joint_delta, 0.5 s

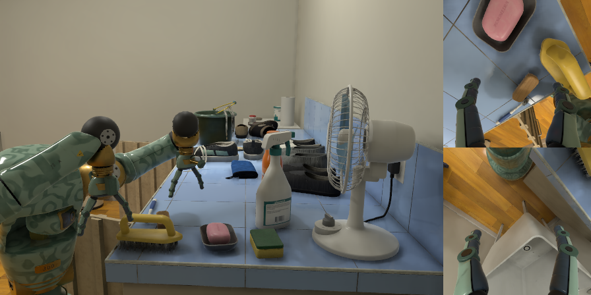R joints 110 7 -65 92 103 -115 0, 355 47 144, 0 0 -100, 0 100 0, 83, tips 0 -50 96, 0 49 97. L joints 45 104 -4 127 -60 107 -53, 249 311 126, 0 0 -100, 0 -100 0, 83, tips 0 49 96, 0 -49 97. Torso joints 240. Camera 976 -207 428, -74 65 -21, 66 75 0

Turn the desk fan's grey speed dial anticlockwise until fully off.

R498500499501499501500500 L261616627421370337598468t500482500i500521500 T501
